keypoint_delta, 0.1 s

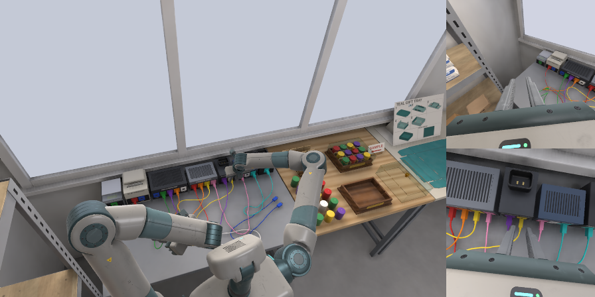R 97 1267 1025, -10 94 33, 95 0 30, 30. L -207 945 511, -75 57 33, 40 0 92, 30. Base. Camera 1348, 2 71 71, 100 -3 0

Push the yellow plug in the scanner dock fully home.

R499501503 L500500500500500500500500500 B500500500
